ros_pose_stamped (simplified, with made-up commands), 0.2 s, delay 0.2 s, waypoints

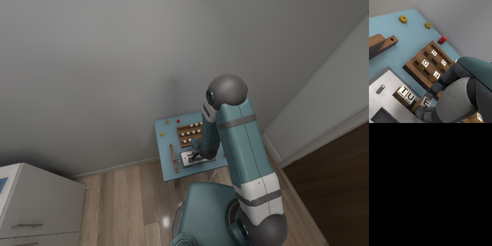R 374 220 60, -5 -2 -100, 85 53 -5, 5, tips 15 32 124, 16 59 126, 7 45 63. Base. Head 14 56. Camera 9 191 899, 54 14 -83, 25 -97 0
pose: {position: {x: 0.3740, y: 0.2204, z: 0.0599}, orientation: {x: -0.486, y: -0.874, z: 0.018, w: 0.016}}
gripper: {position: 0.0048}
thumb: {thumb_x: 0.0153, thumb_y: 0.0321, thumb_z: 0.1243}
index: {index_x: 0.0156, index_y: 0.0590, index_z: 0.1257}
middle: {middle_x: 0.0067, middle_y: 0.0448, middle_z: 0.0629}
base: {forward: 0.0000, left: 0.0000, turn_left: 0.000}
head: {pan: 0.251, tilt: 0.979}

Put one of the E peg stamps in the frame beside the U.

pose: {position: {x: 0.3741, y: 0.2215, z: 0.0570}, orientation: {x: -0.508, y: -0.861, z: 0.001, w: 0.026}}
gripper: {position: 0.0000}
thumb: {thumb_x: 0.0173, thumb_y: 0.0475, thumb_z: 0.1198}
index: {index_x: 0.0182, index_y: 0.0436, index_z: 0.1202}
middle: {middle_x: 0.0067, middle_y: 0.0448, middle_z: 0.0627}
head: {pan: 0.262, tilt: 0.980}
